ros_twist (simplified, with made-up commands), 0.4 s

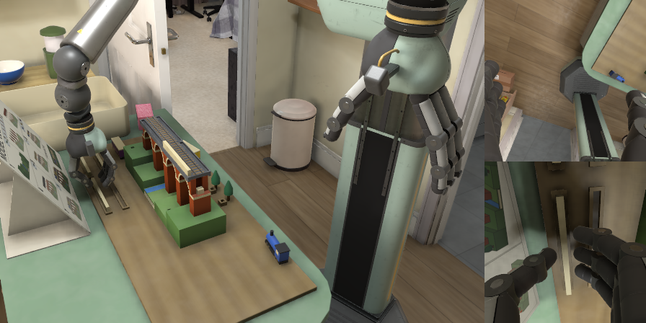R 534 -469 59, -7 3 -100, -94 34 8, 17, tips 0 -18 145, 23 17 146, 0 17 147, -23 17 146. L 563 253 444, 0 0 -100, 0 -100 0, 126, tips 0 76 145, 23 -74 147, 0 -74 147, -23 -74 147. Base. Camera 1055 432 729, -66 -54 -53, -65 76 2

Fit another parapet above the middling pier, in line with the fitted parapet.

right_twist: {linear: {x: 0.000, y: -0.002, z: -0.050}, angular: {x: -0.01, y: 0.03, z: 0.00}}
right_gripper: {position: 0.017}
right_thumb: {thumb_x: 0.000, thumb_y: 0.000, thumb_z: 0.000}
right_index: {index_x: 0.000, index_y: 0.000, index_z: 0.000}
right_middle: {middle_x: 0.000, middle_y: 0.000, middle_z: 0.000}
right_ring: {ring_x: 0.000, ring_y: 0.000, ring_z: 0.000}
left_twist: {linear: {x: 0.000, y: 0.001, z: 0.000}, angular: {x: 0.00, y: 0.00, z: 0.00}}
left_gripper: {position: 0.126}
left_thumb: {thumb_x: 0.000, thumb_y: 0.000, thumb_z: 0.000}
left_index: {index_x: 0.000, index_y: 0.000, index_z: 0.000}
left_middle: {middle_x: 0.000, middle_y: 0.000, middle_z: 0.000}
left_ring: {ring_x: 0.000, ring_y: 0.000, ring_z: 0.000}
cmd_vel: {linear: {x: 0.000, y: 0.000}, angular: {z: 0.000}}
